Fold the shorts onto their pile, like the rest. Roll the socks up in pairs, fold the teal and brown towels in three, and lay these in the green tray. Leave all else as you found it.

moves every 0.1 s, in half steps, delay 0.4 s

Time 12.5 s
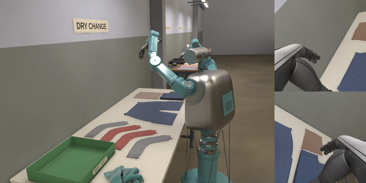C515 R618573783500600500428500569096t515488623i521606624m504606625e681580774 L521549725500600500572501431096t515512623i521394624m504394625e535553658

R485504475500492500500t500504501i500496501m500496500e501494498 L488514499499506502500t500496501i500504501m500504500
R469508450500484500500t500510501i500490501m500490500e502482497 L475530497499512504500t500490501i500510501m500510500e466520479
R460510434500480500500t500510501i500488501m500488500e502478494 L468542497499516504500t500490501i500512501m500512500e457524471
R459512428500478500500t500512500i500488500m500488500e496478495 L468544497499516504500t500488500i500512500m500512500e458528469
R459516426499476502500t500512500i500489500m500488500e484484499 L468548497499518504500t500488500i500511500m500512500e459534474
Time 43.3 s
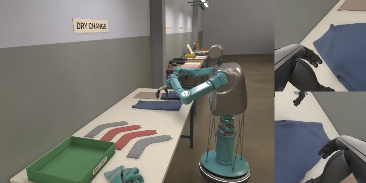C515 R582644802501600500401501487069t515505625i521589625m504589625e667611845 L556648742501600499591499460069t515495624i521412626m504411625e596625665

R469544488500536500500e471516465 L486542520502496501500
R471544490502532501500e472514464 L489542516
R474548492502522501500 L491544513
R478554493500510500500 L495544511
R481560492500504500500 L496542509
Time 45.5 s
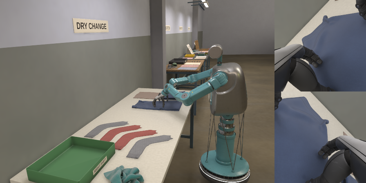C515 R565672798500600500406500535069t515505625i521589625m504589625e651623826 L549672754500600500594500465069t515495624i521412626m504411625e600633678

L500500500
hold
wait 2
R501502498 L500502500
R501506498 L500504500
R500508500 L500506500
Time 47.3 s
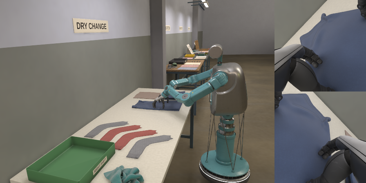C515 R565676798499600500406499535070t514504624i521589625m504589625e653625826 L549676754500600500594500465069t515495624i521411626m504411625e601635678

hold
Rt501505500i500495500m500495500 L500508500t500495500i500504500m500505500
Li500506500
Rt500506500i500495500m500495500 Lt500495500i500507500
Rt500506500i500495500m500495500 L500510500t501495500i500506500m500505500
Ri500495500m500495500 Lt501495500i500506500m500505500
Rt501506500i500495500m500495500 Lt501495500i500506500
R501512503i500495500m500495500 Lt500494500m500504500
Rt501506500i500495500m500495500 Li500505500m500504500
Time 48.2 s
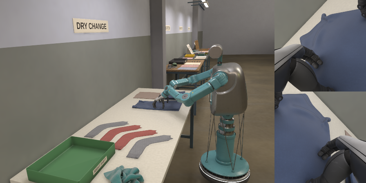C515 R565676798499600500406499535064t515506624i521585625m504585625e653625826 L549676754500600500594501465062t515493624i521416625m504415625e601635678

R502510501i500495500m500495500 Lt500494500m500504500
Rt500506500i500495500 Li500505500m500504500
Rt500506500i500495500m500496500 Lt501495500i500505500m500504500
Ri500495500m500496500 Lt501495500m500504500
Rt500505500i500495500m500496500 Lt501495500i500505500m500504500
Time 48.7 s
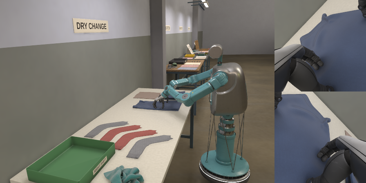C515 R565676798499600500406499535055t515509624i521580625m504579625e653625826 L549676754500600500594501465054t515490624i521421625m504420625e601635678

Rt500506500i500495500m500496500 Lt500495500m500504501
R501512503i500495500m500496500 Lt500495500i500505500m500504501
Rt500505500i500495500m500496500 Lt500495500i500505500m500504500
Rt500506500i500494500m500496501 Lt500495500i500505500m500505500
R502510501i500494500m500496501 L501510498498500499500t500495500i500505500m500505500
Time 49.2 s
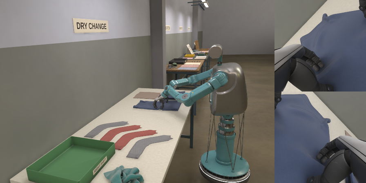C515 R565676798499600500406499535045t515513624i521574625m504573625e653625826 L549676754500600501594501465045t515486624i521426625m504426625e601635678

Rt500506500i500494500m500496500 Lt501495500i500505500m500505500
R502512501t500506500i500494500m500495500 Lt501495500i500505500m500505500
Rt500506500i500493500m500495500 Lt501494500i500506500m500505500
Rt500506500i500493499m500495500 Li500506500m500505500
Rt501506500i500493499m500495500 Lt500494500i500506500m500505500
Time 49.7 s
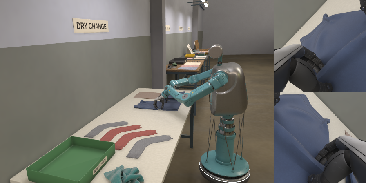C515 R565676798499600500406499535035t515517624i521567626m504567625e653625826 L549676754499600500594501465034t514482624i521432625m504432625e601635678

Rt501507499i500493499m500495500 Lt500494500i500506500m500505500
Rt500507500m500496501 L499510497t500493500i500507500m500505500
R501510503t500507500i500495500m500496501 Lt500493500i500507500m500505500
Rt500507500i500495500m500496500 Lt500492499i500508499m500505500
Rt500509500i500494500m500495500 Lt500492500i500508499m500506500
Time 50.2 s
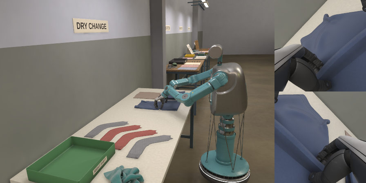C515 R565676798499600500406499535022t515522625i521559626m504560625e653625826 L549676754499600500594501465022t515477625i521440626m504439625e601635678

R502512501t500504499i500493499m500494500 Lt500492500i500508498m500506500
Ri500493498 Lt500497499i500503499m500506499
Rt501512498i499494498m500497499 Lt501493499i499504499m501502499
Rt502523494i498488495m500495497 Lt501482495i498511496m501505497
Rt503533489i497483492m500493495 L501510498t503472491i498518493m501508496
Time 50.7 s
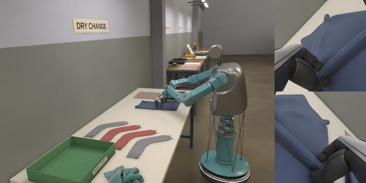C515 R565676798499600500406499535012t515527626i522553626m504554626e653625826 L549676754499600500594501465010t515471625i521447626m504445626e601635678

Rt504534486i497480490m501490494 Lt504466486i498522490m501511495
Rt504532487 Li499522490
Rm501491495 Lm500510495
hold
R502510504 Lt504467486
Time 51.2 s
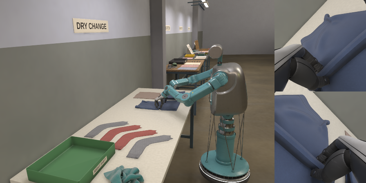C515 R565676798499600500406499535005t515530625i522550626m504552625e653625826 L549676754500600500594500465004t514468625i519449626m504448625e601635678

Rt504531487i496480490m500490495 Lm501510495
R501512503
hold
hold
L501512498
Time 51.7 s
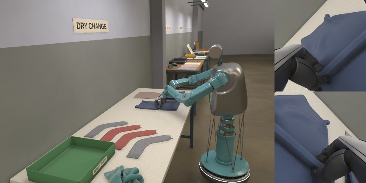C515 R565676798499600500406499535004t515531624i522550626m505552625e653625826 L549676754500600500594501465004t515468625i521450626m504448625e601635678

hold
hold
L501510498
R502512504t504532488
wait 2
Rt504532487i496479490
Rm501489495
hold
Ri496478489 L501512498
R502512504t504533486m500489494
hold
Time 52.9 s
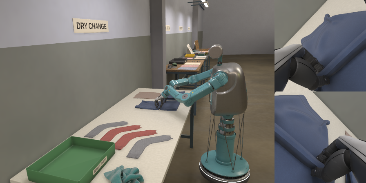C515 R565676798499600500406499535004t515532625i522550626m504552625e653625826 L549676754499600500594501465003t515468625i521450626m506448625e601635678

hold
Rt504533487 L501510498
hold
hold
hold
hold
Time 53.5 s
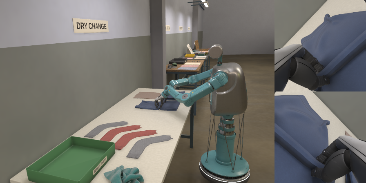C515 R565676798499600500406499535004t514531625i522550626m502551625e653625826 L549676754499600500594501465003t515468625i521450626m506448625e601635678

hold
R502496504 L500494500
R502480504 L500478500
R499462504 L498460499
R501448503 L498448499
R499442502 L498444499
R499442502 L498442499
R499442502 L498444499
R499446502501500498500 L498446499
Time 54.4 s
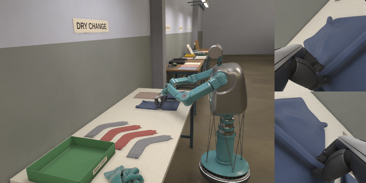C515 R565670798500600500406500535003t514532625i522549625m502551625e652624827 L549670754500600500594500465004t515468625i521450626m506448626e600633678

R499452502 L500452500
R499462502e492474504 L498460499
R499478502 L500478500
L500492500
hold
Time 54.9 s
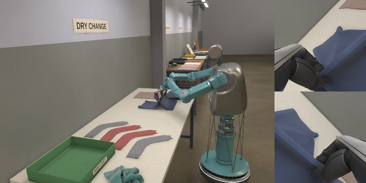C515 R565657798500600500406500535003t514532625i522549625m502551625e650617828 L548657754500600500594500465004t515468625i521450626m506448626e597628679

R500500500
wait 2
R499484502 L497484501
R499468502 L497468501
R497454501 L496454502e488470507
R494448501 L494450501
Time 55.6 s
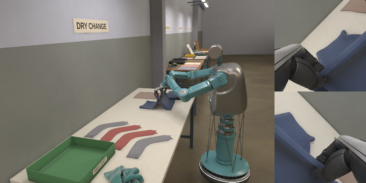C515 R565651798500600501406500535003t514532625i522549625m502551625e649614828 L548651754500600500594500465004t515468625i521450626m506448626e596625680

R492442502 L492444502
R491440503 L491440503
R491438503499500502500 L489436505
R488436504 L488436507
R487434505499498504500 L485436507501500503500
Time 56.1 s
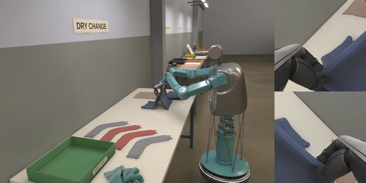C515 R564643799500600501406500535003t514532625i522549625m502551625e648610828 L547642755500600500594500465004t515468625i521450626m506448626e594620682

R484434506501500506500 L483436508501500506500
R481438506503500507500m503489495 L480438508503500507500
R478440507503500507500 L480442508503500507500
R477446509503500507500t504534486e492462487 L478446507503500507500
R477450509 L479450510501500506500
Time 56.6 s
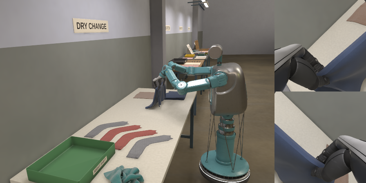C515 R561626800499600500406499535003t514532625i522549625m502551625e645601826 L544626756500600500594500465004t515468625i521450625m506448626e592610686

R480456508502500504500 L480456508501500506500m499511494
R484464506502500504500 L483464508
R491478503 L489480505501500503500
R496492502501500503500 Lt504466486
L500498500
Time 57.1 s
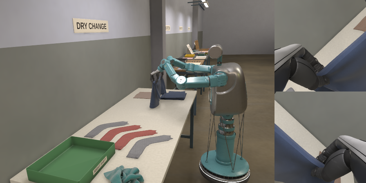C515 R555611802494600502407494535003t514532625i522549625m501550626e642592822 L539611758494600502593506465004t515468625i521450625m506448626e592600691

L500498500502500501500
hold
hold
hold
hold
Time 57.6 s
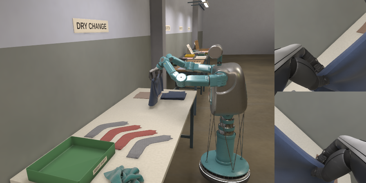C515 R553606803492600503407491535003t514532625i522549625m501550626e641589820 L536606760492600502593508465004t514468625i521450626m503448626e592596693

L501500498
hold
hold
hold
hold
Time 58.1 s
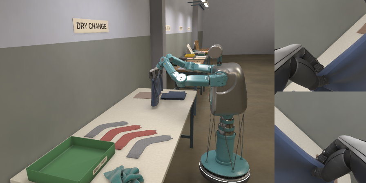C515 R553606803492600503407491535003t514532625i522549625m501550626e641589820 L536606760492600503593508465004t514468625i521450626m503448626e592596693

hold
hold
hold
hold
hold
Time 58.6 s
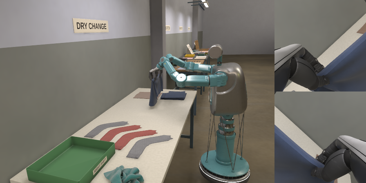C515 R553606803492600503407491535003t514532625i522549625m501550626e641589820 L536606759492600503593508465004t514468625i521450626m503448626e592596693

hold
hold
hold
hold
hold
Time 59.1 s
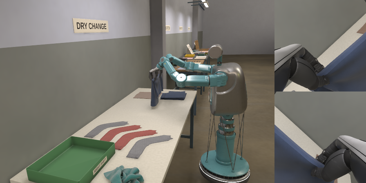C515 R553606803492600503407491535003t514532625i522549625m501550626e641589820 L536606759492600503593508465004t514468625i521450626m503448626e592596693

hold
hold
hold
hold
hold
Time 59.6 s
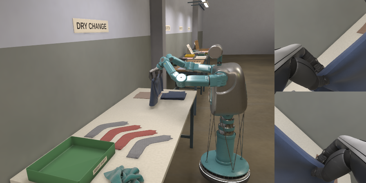C515 R553606803492600503407491535003t514532625i522549625m501550626e641589820 L536606759492600503593508465004t514468625i521450626m503448626e592596693

hold
hold
hold
hold
B500496500
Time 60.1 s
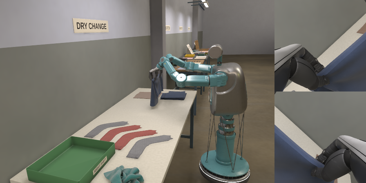C515 R553606803492600503407491535003t514532625i522549625m501550626e641589820 L536606759492600503593508465004t514468625i521450626m503448626e592596693

B500486500
B500475500
B499464499
B498455499
B498447500
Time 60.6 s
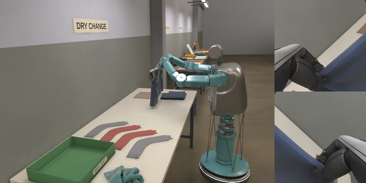C515 R553606803492600503407491535003t514532625i522549625m501550626e641589821 L536606760492600503593508465004t514468625i521450626m503448626e592596693

B499441500
B499437500
B498435500
B498434500
B498435500
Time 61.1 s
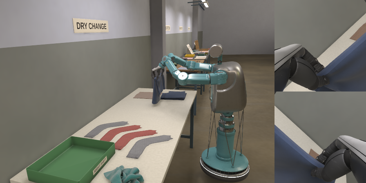C515 R559606819492600503407491535003t514532625i522549625m501550626e649589840 L543606776492600503593508465004t514468625i521450626m503448626e600596713

B498439499
B498444499
B498450500
B499458500
B499467500
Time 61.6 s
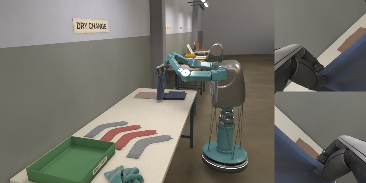C515 R574606856492600503407491535003t514532625i522549625m501550626e663589873 L558606812492600503593509465004t514468625i521450626m503448626e614596746

B500477500
B500488500
hold
hold
hold
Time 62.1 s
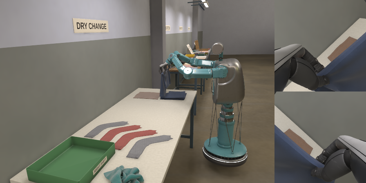C515 R585606880492600503407491535003t514532625i522549625m501550626e673589897 L568606837492600503593508465004t514468625i521450626m503448626e624596770

hold
hold
hold
hold
hold
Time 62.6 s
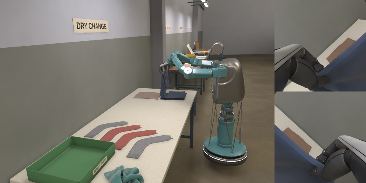C515 R585606882492600503407491535003t514532625i522549625m501550626e674589899 L569606839492600503593508465004t514468625i521450626m503448626e625596772

hold
hold
hold
hold
hold
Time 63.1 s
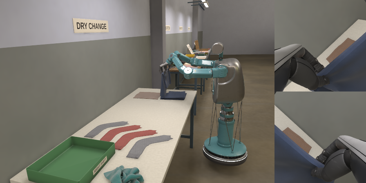C515 R585606882492600503407491535003t514532625i522549625m501550626e674589899 L569606839492600503593508465004t514468625i521450626m503448626e625596772

hold
hold
hold
hold
R485504507 L485502507
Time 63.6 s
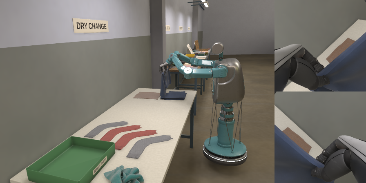C515 R586606882492600503407491535003t514532625i522549625m501550626e674589899 L569606839492600503593508465004t514468625i521450626m503448626e625596772

R471508514 L469508513
R464510517 L464512517
R467512516 L468514515
R474516514 L477516513
R482522509 L484520509501500503500
R495528504502500504500 L496528502502500504500
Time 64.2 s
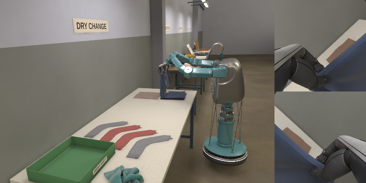C515 R582607884492600503407491535003t514532625i522549625m501550626e673588897 L565608841492600503593508465004t514468625i521450626m503448626e625595775

R508530496503498507500 L509532497503500507500
R522536493503500509500 L523536491503500509500
R531540490503500509500 L531540490503500509500
R535540488503500509500 L533540487503500509500
R533536487503500509500 L535536485503500509500
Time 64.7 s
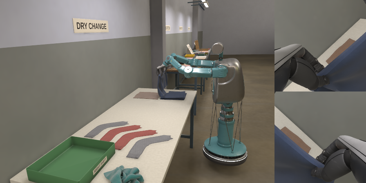C515 R577613886490599504407490535003t514532625i522549625m501550626e671590894 L561613843491599504593510465004t514468625i521450626m503448626e627595778

R536534486503500509500 L539536486503500509500
R539534486503500509500e528528534 L541536487504500508500
R542536485503500509500 L539536486504500508500
R542536485502500508500 L540534484503500509500e507536461
R542534485503500507500 L540534484503500509500
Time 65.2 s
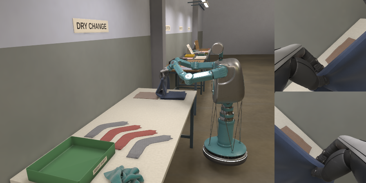C515 R585623883481598507408480535003t514532625i522549625m501550626e677601904 L569623840481598507592520465004t514468625i521450626m503448626e625610767

R539534486504500508500 L541534487503500507500
R539536486504500508500 L541536487503500507500
R539534486502500508500 L539534486503500509500
R539532486502500508500 L537532484503500509500
R539534486504500508500t505534486 L539532486503500507500
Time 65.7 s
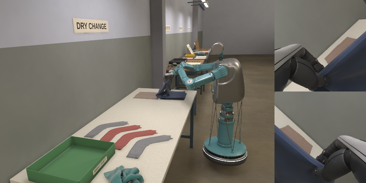C515 R594631880473596510410472534003t514532625i522549625m501550626e685609912 L578632836473596510590529466003t514468625i521450626m503448626e627622757

R538534487504500508500 L536534486503500507500
R535532488503500507500 L535532488503500507500
R533530487501500506500e517518507 L535530488501500506500e513520477
R532530488501500506500e517516507 L533530487501500506500e513518477
R531528490503500507500 L530528489503500507500e514520480
